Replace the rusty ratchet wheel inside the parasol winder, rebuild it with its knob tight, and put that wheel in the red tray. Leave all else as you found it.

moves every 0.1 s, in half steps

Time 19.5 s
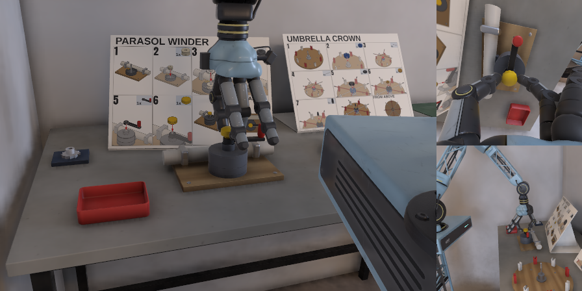C521 R510562437499600500541500409031t500472676i530622659m500526678r470619662e523405362

Rt500506498i500499500m500492497r500503498
R502500500500498500500t500510497i500495504m500487496r500498501
R502500500500468500500i500493506m500487496r500494504
R502500500500428500500t500510497i500494505m500486496r500492506
R502498500500402500500i500495503r500492505
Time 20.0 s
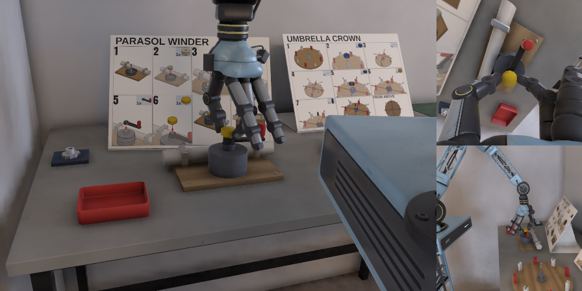C521 R510562437500600500562500421028t500473675i530613666m500525677r470614665e526404364

R502498500500394500500i500496503r500492505
R502498500500394500500i500498501m500487496r500492505
R502498500500394500500r500492505
R500500500500394500500r500492505
R500498500500394500500i500497502r500493504
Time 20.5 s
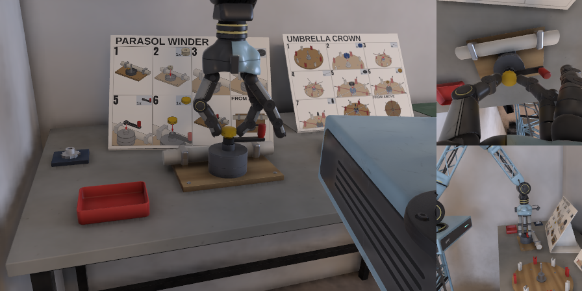C521 R510562436501600499599499517027t500473675i530608670m500524678r470601674e536401371

R502498500500396502500i500495503
R502498500500396502500
R500498500500394500500
R500500500500394500500i500498501r500499500
R500500502500396500500
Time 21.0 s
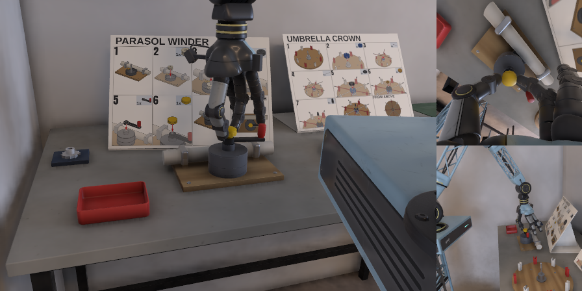C521 R510562436501600500541500591027t500474675i530603673m500524678r470597676e546400377

R500498502500396502500i500498501r500498500
R500498500500394502500
R500500500500394500500i500498501r500498501
R500500500500396500500
R500498500500396500500e544504532
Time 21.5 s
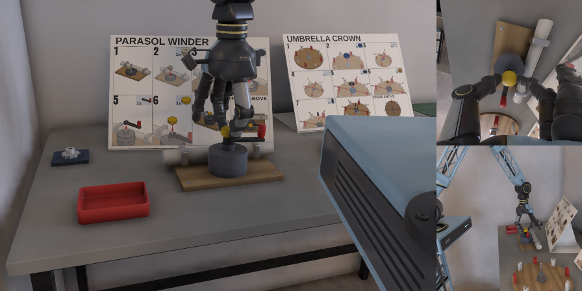C521 R510562436501600500448500586027t500473675i530601674m500524678r470595676e555400384

R500498500500394500500i500498501
R500500500500394500500
R500500500500396500500
R500498500500396500500
R500500500500394500500
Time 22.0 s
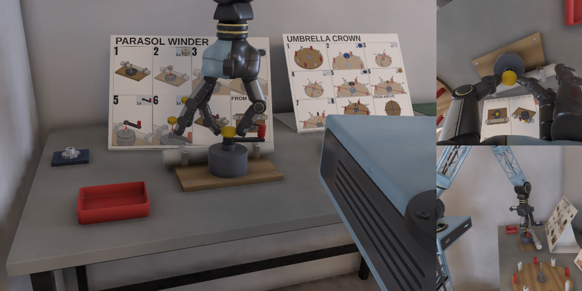C521 R510562436500600501400500505027t500473675i530599675m500524678r470594676e566402392

R500500500498396500500
R500498500500398500500
R500500498500400500500
R500500498500400500500
R500500500500398500500
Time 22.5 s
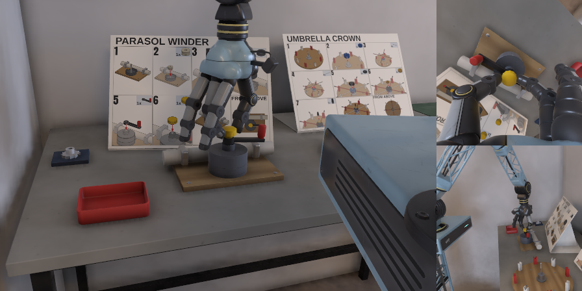C521 R510562436500600500437500422027t500473675i530599675m500524678r470594676e577406400

R500500498500398500500
R500500498500400500500
R500500498500400500500
R500498498500402500500
R500500498500404500500
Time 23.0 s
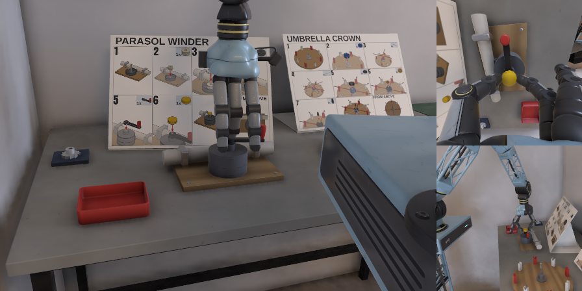C521 R510562436500600500524500403027t500473676i530599675m500524678r470594676e589412408

R500500500500404500500
R502500500500402500500
R502498500500424500500t500505499m500493498
R502498500500464500500t500499500m500499500
R500498498500512500500m500501500
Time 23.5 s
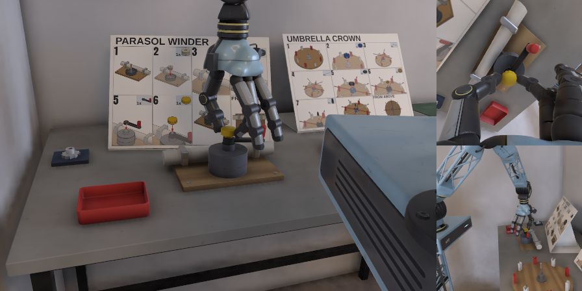C521 R510562436500600499576500435029t500473676i530599675m500525678r470594676e597419415

R500498498500560500500e479480481
R500498500500588500500t500500499m500501500
R500500500500598500500t500499500m500501500
R500500500500598500500t500495500i500502499m500505500r500502499
R500500500500598500500t500494500i500513492m500506500r500516492
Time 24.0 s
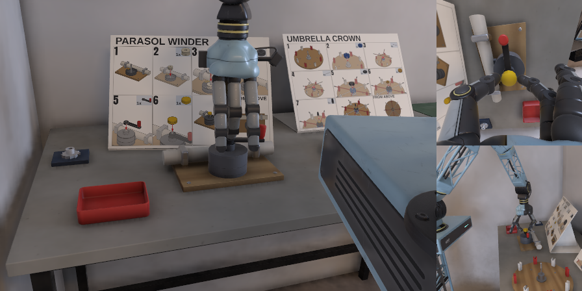C521 R510562436500600500504500400036t500469676i530600674m500529678r470596676e589412408

R502498500500600500500i500516490m500504500r500517491
R502498500500600500500t500498500i500515490r500516490
R500498500500600500500i500513490r500512491
R500500500500600500500i500510492r500512490
R500500500500600500500i500507494r500510492
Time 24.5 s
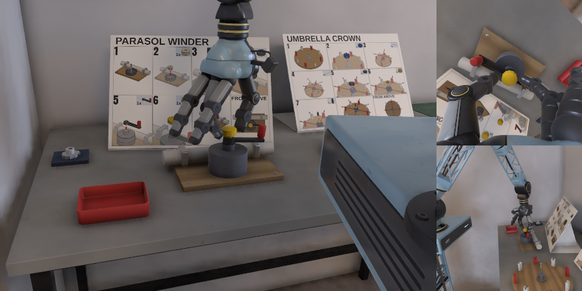C521 R510562436500600500422500437042t500466676i530622659m500531678r470620661e577405399

R500500500500600500500
R500498500500602500500i500502498
R500498500500604500500r500501499
R500500498498604500500
R500500500498604500500
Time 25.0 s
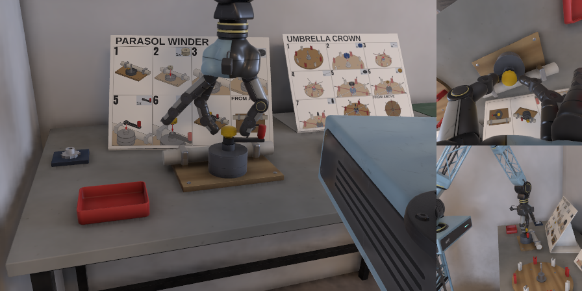C521 R510562436500600500404500527042t500466676i530625657m500531678r470625657e566402391

R500500500500604500500
R500500500500604500500
R500498498500604500500
R500498500500604500500
R500500500500604500500
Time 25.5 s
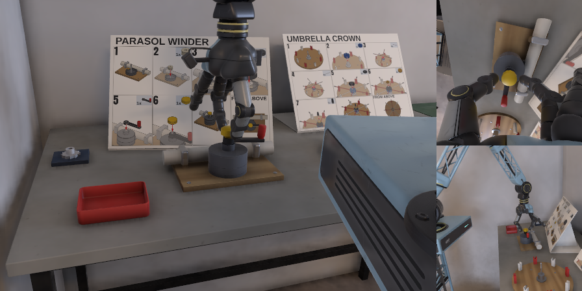C521 R510561436500600500468500595042t500466676i530625657m500531678r470625657e556400384

R500500500500606500500
R500500500500606500500
R500500498500604500500
R500500500500604500500
R500500500500604500500
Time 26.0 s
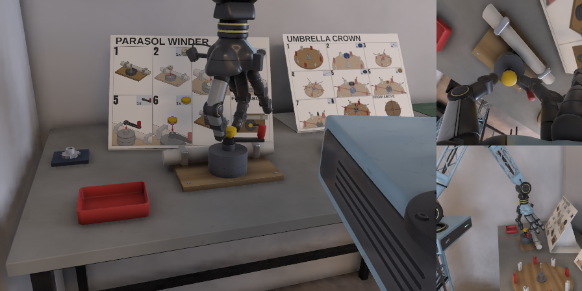C521 R510561437499600500561501579042t500466676i530625657m500531678r470625657e547399377

R500500500500604498500
R500500500500604498500
R500500500500604500500e468504479
R502500500500604500500
R502500500500606500500
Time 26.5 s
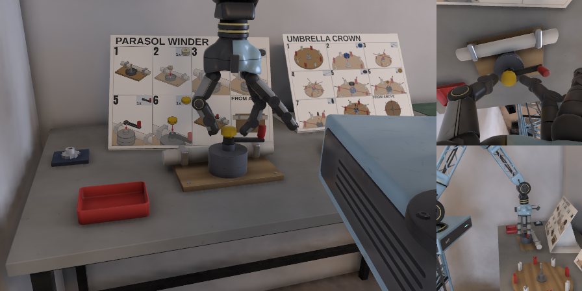C521 R510561437500600500600500495042t500466676i530625657m500531678r470625657e537400371

R498500500500606500500
R500500500500604500500
R502500500500604498500t500504500m500496500
R500502498500604498500t500505500m500495500
R498500500500588500500m500495500
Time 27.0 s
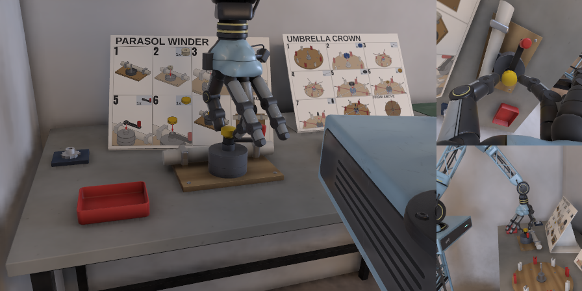C521 R510561436500600500552500415035t500469676i530625657m500528678r470625657e526404363

R502500500500548500500t500505500m500495500
R502500500500514500500t500505500m500495500
Rm500500499
R500500500t500501500m500497499
Rt500504498i500496504m500491497r500496504
Rt500508497i500493506m500485495r500493506
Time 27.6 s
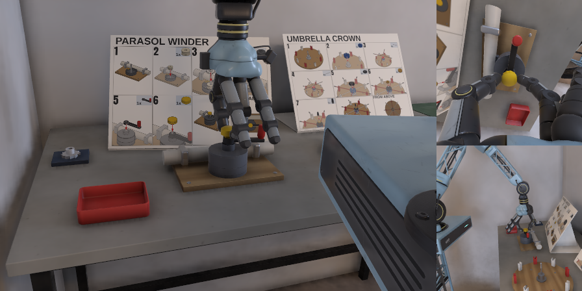C521 R510561436500600500541500409029t500473676i530623658m500525678r470623658e523405361

R500500500500484500500t500509497i500493506m500485495r500493506
R500500500500444500500i500492506r500492506
R502498500500410500500i500492506r500492506
R502498500500396500500i500492506r500492506
R500498500500394500500i500492505r500492505
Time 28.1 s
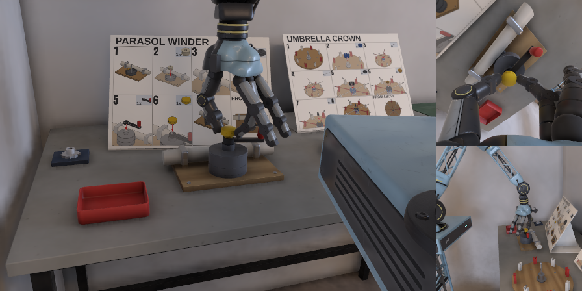C521 R510562437500600500588500453028t500473675i530611668m500524677r470611668e529402366

R500498500500394500500i500492505m500486496r500492505
R500498500500394500500i500492505r500492505
R500498500500394500500i500492504r500492504
R500498500500396500500
R500498500500396500500
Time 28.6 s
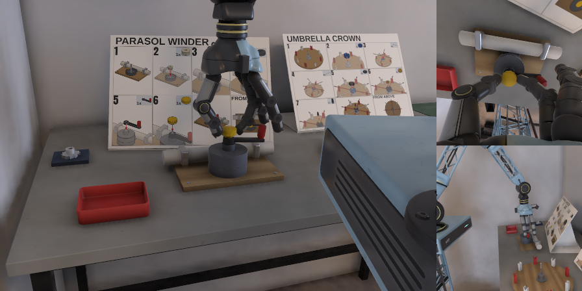C521 R510561437501600500589499546028t500473675i530599674m500524678r470599674e540400373

R500500500500396500500i500495502r500495502
R502500500500394502500
R500498500498394502500
R500498500500394500500
R500500500500396500500
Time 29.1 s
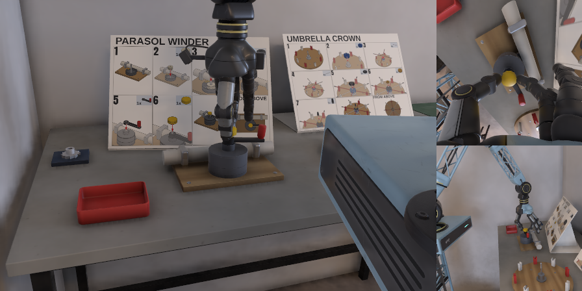C521 R510561437500600500511500599028t500473675i530595676m500524678r470595676e550399380

R500498500500396500500
R500500500500394500500
R500500500500394500500
R500500500500396500500
R500500500500396500500
